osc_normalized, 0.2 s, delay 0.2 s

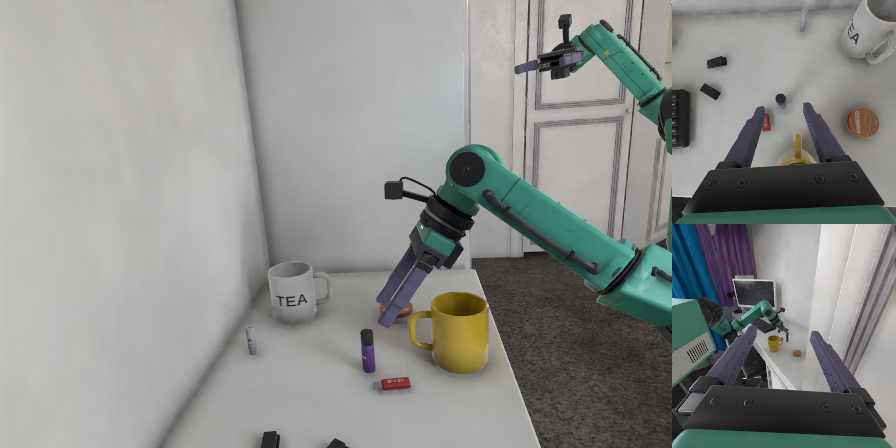R 453 -60 411, -19 98 -7, 98 19 -10, 80. L 342 514 101, 36 43 -82, 77 -64 0, 56. Camera -126 927 420, 78 -56 -29, -60 -79 -9

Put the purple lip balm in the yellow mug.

[0.000, 0.000, 0.000, 0.000, 0.000, 0.000, -1.00, 0.010, 0.015, -0.029, 0.000, 0.000, 0.000, -0.40]
